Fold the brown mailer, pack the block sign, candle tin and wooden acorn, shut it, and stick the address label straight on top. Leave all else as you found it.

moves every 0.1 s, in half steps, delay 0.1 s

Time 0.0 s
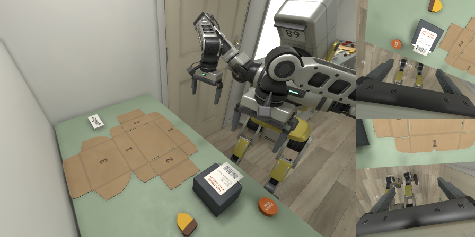C537 R533591413500600500429500570110e536529484 L557581338500600500429500570110e625544320

hold
B500500497
B498500490
B497500480
B495500469
R499500502 L499500502 B494500460
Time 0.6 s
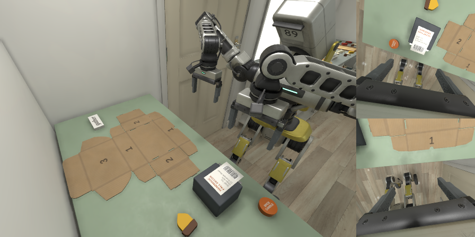C537 R534591419500600500433500574110e541529491 L553581343500600500433500574110e620544322

B493500451
B492501444
R502500501 L499500502 B491501437
B490501431
B489500427
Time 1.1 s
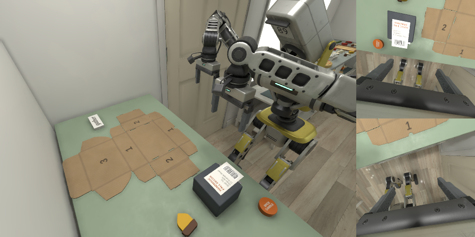C537 R540591445500600500451500587110e562529513 L541581366500600500451500587110e601544330

B488500424
B488501422
B488501422
R500500500 B489501423
B489501425
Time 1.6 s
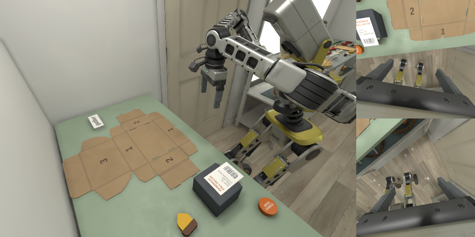C537 R555591476500600500479500598110e597529534 L534581400500600500479500598110e580544348

B489501428
B490501433
B491501440
B492500447
B494500455
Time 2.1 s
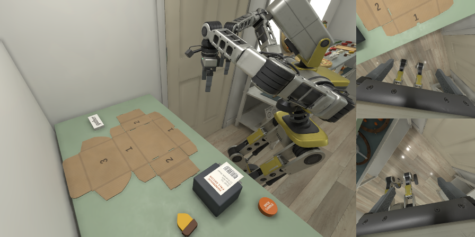C537 R575591497500600500504500600110e630529543 L536581429500600500504500600110e568544367

B495500463
R498500499 B496500473
L500500497 B497500483
R498500499 L500500497 B500500492
B507500490
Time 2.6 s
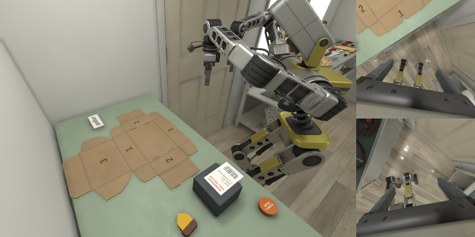C537 R584591503500600500513500599110e642529544 L538581439500600500513500599110e564544374

B520500477
B535499460
B547498447
L498502503 B554497438
B555497436
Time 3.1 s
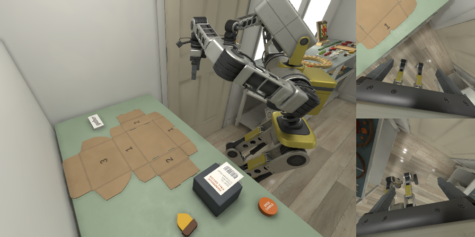C537 R577591517500600500529500596110e641529548 L522581461500600500529500596110e537544393

R502500501 B552497439
B544497448
B533498461
B518499478
B505500496
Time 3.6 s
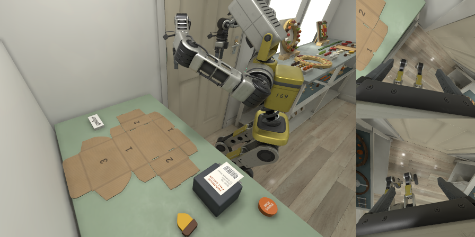C537 R572591534500600500545500589110e642529553 L508581489500600500545500589110e512544419

R500498497 L501498496 B499500510
B498500521
B499500531
L498500499 B500500540
B501500549
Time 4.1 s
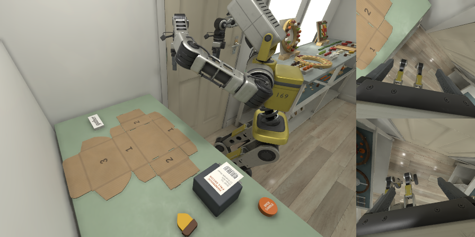C537 R564591529500600500537500593110e631529555 L505581478500600500536500593110e515544409

R498500499 B501500557
B501500564
L501500498 B500500570
B500500574
B500500576
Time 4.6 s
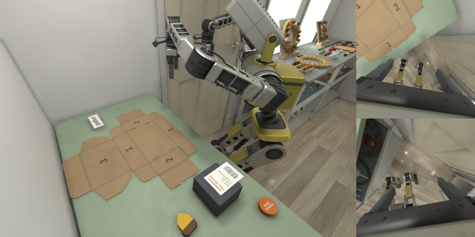C537 R543591514500600500512500599110e602529556 L499581450500600500512500599110e526544385

B500500577
B500500576
B500500574
B500500571
B500500566
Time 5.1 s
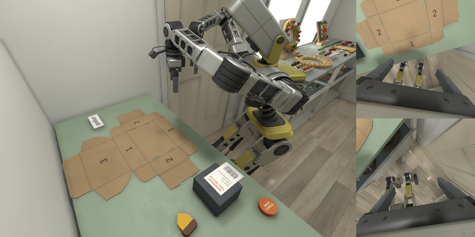C537 R525591491500600500483500599110e569529548 L501581417500600500483500599110e545544363

B500500559
L500500500 B500500551
B500500542
B500500533
L499500502 B500500523
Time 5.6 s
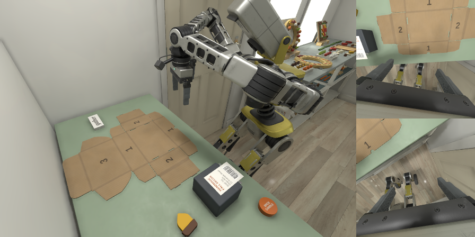C537 R517591474500600500465500594110e550529538 L507581396500600500465500594110e561544351

R502500501 B500500512
R500500503 L500500503
hold
hold
hold
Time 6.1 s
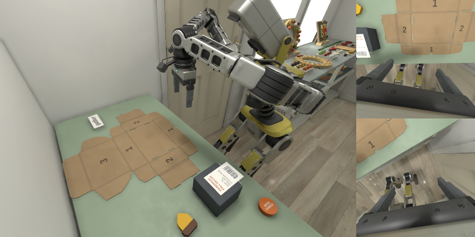C537 R517591472500600500463500593110e548529537 L508581395500600500463500593110e563544351

hold
L500500503
L501502508506496499500
L502502517511494499500
L503502525516490499500e504500495
L505500536521486499500e508494493
L506498545528482497500e505500491
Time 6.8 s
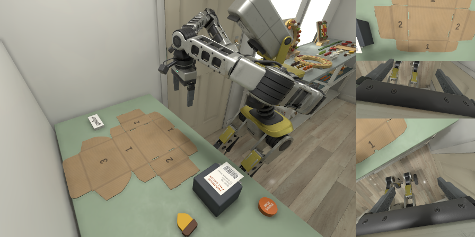C537 R517591472500600500463500593110e548529537 L509581400500599512456489589110e563544350

L507494553534478496500e504504488
L510490561539474492500e505504487
L513482568544470486500e505504487
L513472571548464481500e507506485
L512462573551460474500e508508483
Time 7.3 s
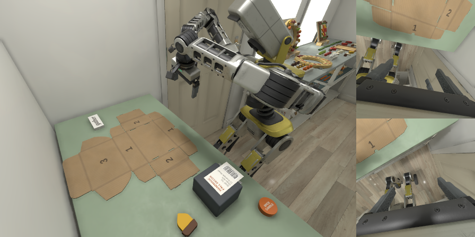C537 R517591472500600500463500593110e548529537 L512577418502587548432466564110e565545346

L512450573556456467500e509506482
L507436569559452460500e509506482
L502424562562450450500e512506481
L495416552564450441500e513508480
L485410536566448432500e513510477
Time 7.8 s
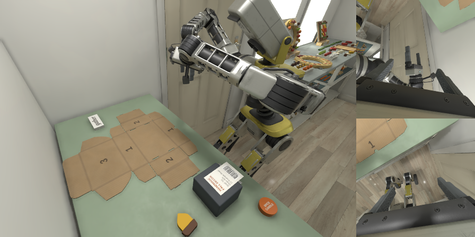C537 R517591472500600500463500593110e548529537 L513558436498547588402482507110e568546341

L472408519569448422500e514510475
L460410502570448413500e516510477
L447420484571450406500e514512478
L434434464572452401500e517510478
L428454446573452400500e517508478
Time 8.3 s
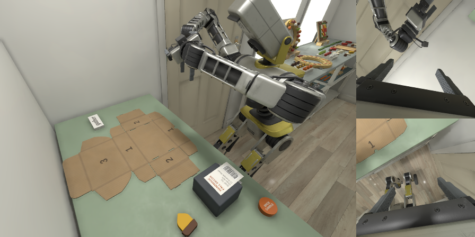C537 R517591472500600500463500593110e548529537 L501536434467496594431569479110e572549335

L426478435570454400500
L427502425569454402500
L433526420568452406500
L446548417564452408500
L461570414563452410500
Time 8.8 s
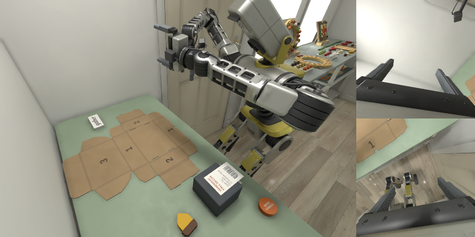C537 R517591472500600500463500593110e548529537 L482539414422496563517595527110e577550330

L480586418559452411500
L497602422555450413500e518500486
L518610428551448415500e520496488
L539612437546448419500
L557610443540450422500
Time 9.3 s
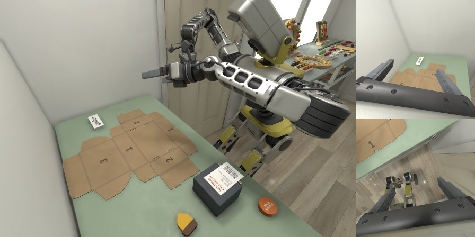C537 R517591472500600500463500593110e548529537 L484567393414542530545534582110e582551326

L572604450532450426500
L583596456527450430500
L592584463520454435500
L597572467514456437500
L598560472510460442500
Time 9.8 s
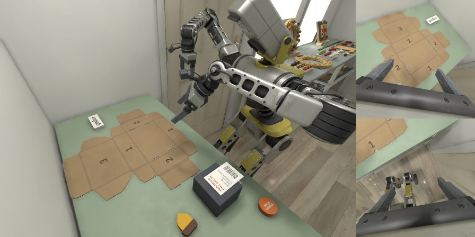C537 R517591472500600500463500593110e548529537 L508592381447584512509492599110e587552323

L594548477505464448500
L588536478501468453500
L583526481499472459500
L574518484497476465500e506504495
L562512485496482469500e504506495
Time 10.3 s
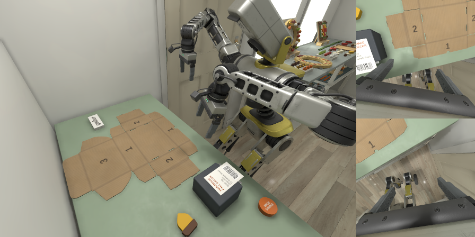C537 R517591472500600500463500593110e548529537 L532601376484599503476493597110e590552321

L551508489497486475500e502504497
L539504492496488482500
L528502494497492488500
L515502497499496492500
L506502499
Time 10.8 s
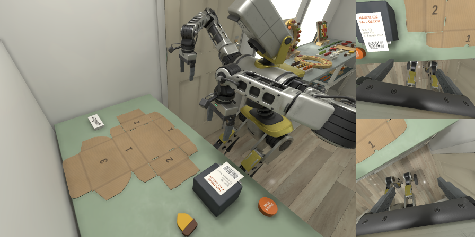C537 R517591472500600500463500593110e548529537 L542602374500600500466500594110e591552321

hold
hold
hold
R502500497498504499500
R505500494492510497500
R507498488487516495500e510506510
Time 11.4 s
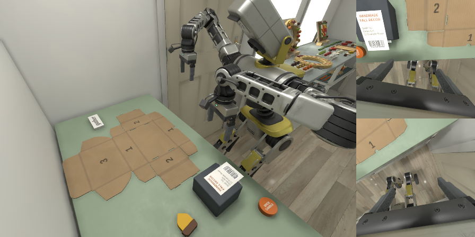C537 R517591472501600499465501594110e548529537 L542602374500600500466500594110e591552321

R509496482481524492500e513506513
R512492474476532489500e515508517
R515488468468538485500e518512522
R514482463462544480500e522516524
R513472457458552475500e522520524
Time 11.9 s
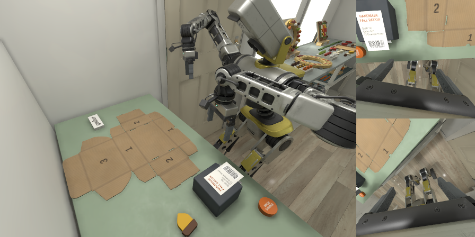C537 R520588464508595470500530595110e553532543 L542602374500600500466500594110e591552321

R510462452455558467500e522524527
R505450448450562461500e521530529
R497438449446564453500e521534529
R488426453440566443500e521538529
R475412460438566434500e517544531
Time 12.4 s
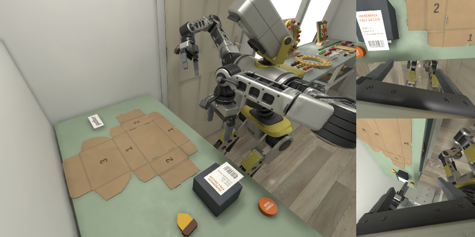C537 R520573450509563423567553551110e559540550 L542602374500600500466500594110e591552321

R465404473435564424500e513548528
R454400484431562413500
R444402500429556402500
R432412516427548392500
R422428525425542385500e492562517
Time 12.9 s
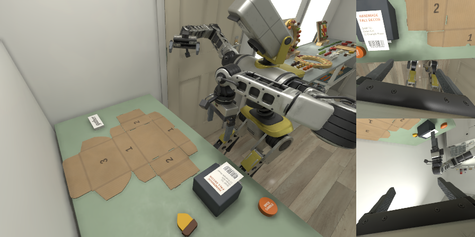C537 R507546448485503401597482484110e562554557 L542602374500600500466500594110e591552321

R417448532424532380500e483560509
R416474533425524375500e481552505
R415504530428518371500e476552502
R417530522431514370500
R420554511437514372500
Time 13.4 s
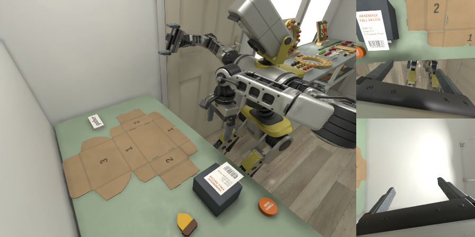C537 R484543456447480418512402516110e555569558 L542602374500600500466500594110e591552321

R430576501446516377500
R446592491459518384500
R465600483471518391500e452520477 Le500502500
R487604477479518397500e453508476
R508612471485520392500e449498471 Le500500500
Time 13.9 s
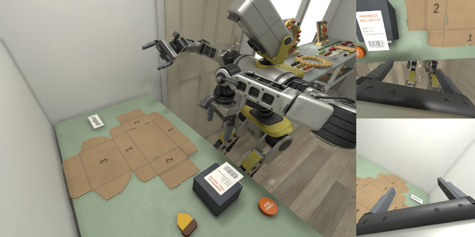C537 R471567453432521430430452553110e543575552 L542602374500600500466500594110e590552321

R527608472495520402500e452496470
R542594479504520414500e458490470 Le502498501
R554586489512522420500e461482469 Le503498500
R560572498520522429500e465478470
R562562508525522436500e468474470
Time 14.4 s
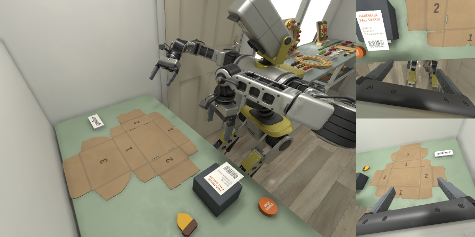C537 R484592449457572445428510569110e531572544 L542602374500600500466500594110e591552321

R563550516529524444500e471476472 L500500500
R562538525531524453500e477472474
R557528531531522461500e483470476
R550518534531520466500e484472478
R543512533529518472500e488474480
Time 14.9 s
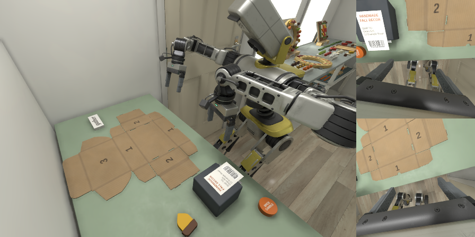C537 R500602456486596475452515586110e526564537 L542602374500600500466500594110e591552321

R537506531527516478500e491476483
R531500529524514483500e492480484
R524498524520512488500e494484488
R518498519517508491500e495486491
R513498513512504494500
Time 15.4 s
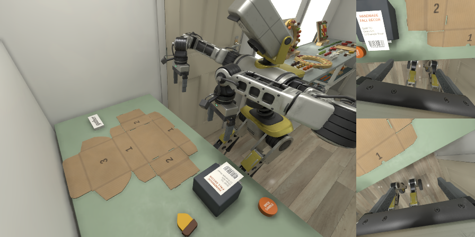C537 R508602463499600497465502594110e524559534 L542602374500600500466500594110e591552321

R505498506505502496500
hold
R500500500500500500500
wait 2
R461504495500496500482 L467506497500492500473
R421506487500490500463 L435516492500484500460
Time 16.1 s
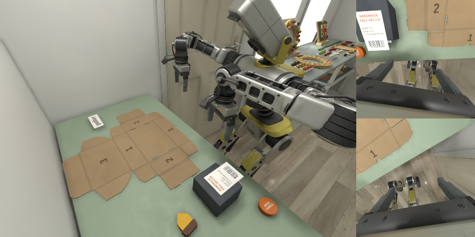C537 R508602464500600500465500594108e523559532 L541602374500600500465500594110e589552321

R405510485500488500500 L427530493500482500460
R409508487500488500482e477494462 L435540495500482500460
R410508485499488502500 L457556497500482500461
R408508484499488502482 L477570497499482502462
R410516485500488503500 L490576497499482502500
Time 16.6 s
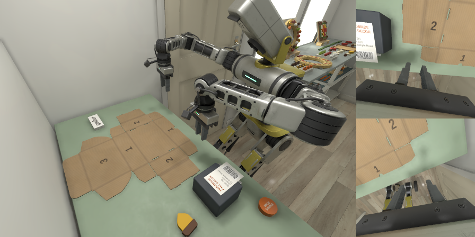C537 R482605460501600500455501589041e516559521 L525614372501600500449500586015e579558325

R414526486500488503482 L497572500500484503500
R427546489499486502500 L502544501502490501500
R445564493499488502482 L500514500
R470576497500488503500
R491576498502490501500e497524498
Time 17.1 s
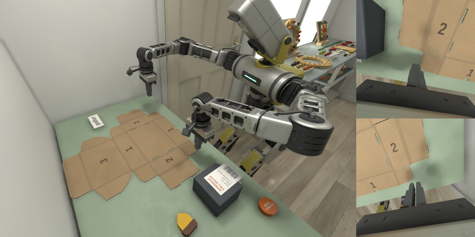C537 R463617457500600500445500584000e510565511 L524626372500600500441500581000e579563325

R498550499500494500500
R500520497
R500506500
hold
hold
